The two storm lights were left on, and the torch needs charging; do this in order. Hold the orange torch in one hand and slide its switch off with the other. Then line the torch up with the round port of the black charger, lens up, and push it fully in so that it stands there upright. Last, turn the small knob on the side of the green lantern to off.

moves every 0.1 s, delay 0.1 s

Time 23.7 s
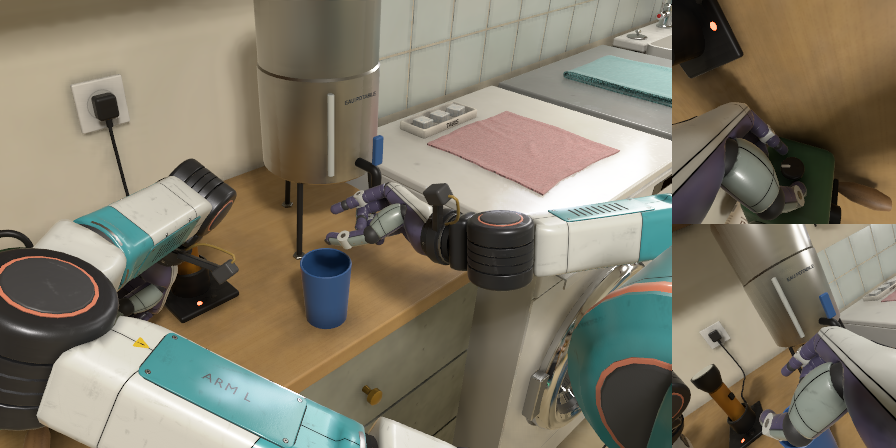C533 R501603414407536513509489599026t515517622i515578623m507537587r492531578l482532570e624591388 L426631386439538431518422441017t515478622i515429623m507464587r491469578l482468570e445574328

Li500497500r499500500
L500499499m500500501r499500500
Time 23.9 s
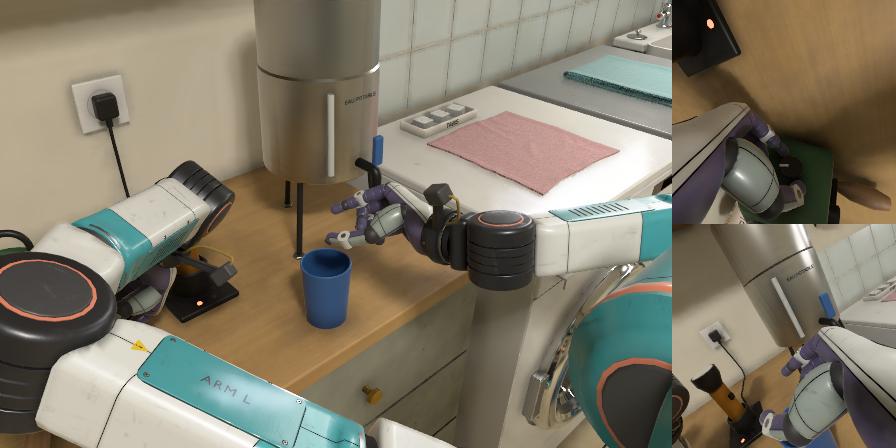C533 R501604414407536513509489599026t515517622i515578623m507537587r492531578l482532570e624591388 L427631386439538431518422441018t515479622i515427623m507464586r491469578l481468570e445574328

Lr500500501
Lt500498500i500501500r501500500
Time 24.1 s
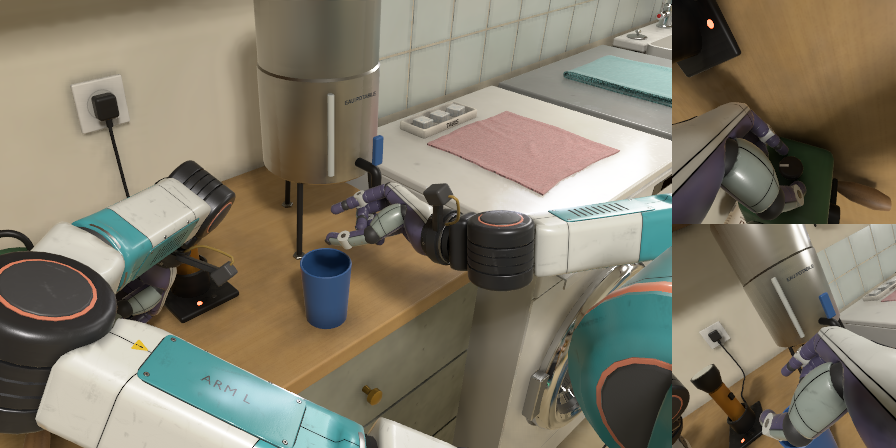C533 R501604414407536513509489599026t515517622i515578623m507537587r492531578l482532570e624591388 L427631386439538431518422441019t515479622i515427623m507464587r491468578l481468570e445574328

Lt500495500i500503500
hold
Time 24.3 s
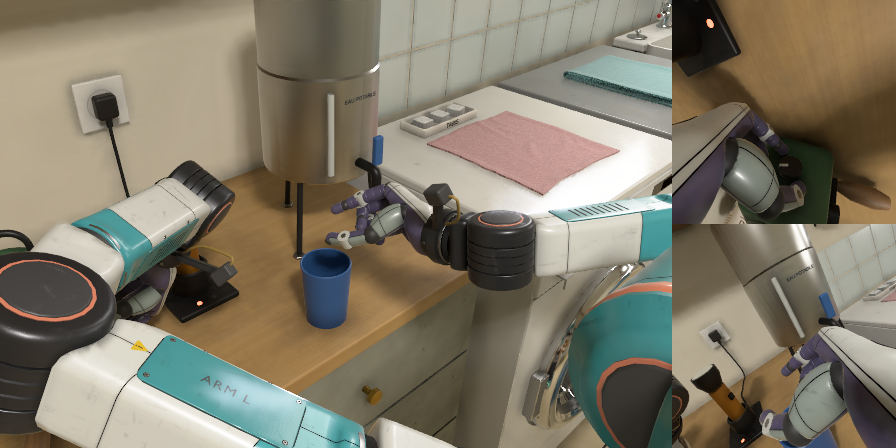C533 R501604414407536513509489599026t515517622i515578623m507537587r492531578l482532570e623591388 L427631386439538431518422441018t515478622i515427623m507464587r491468578l481467570e445574328

Lt500495500
L500499499499500500500t500496500i500502500
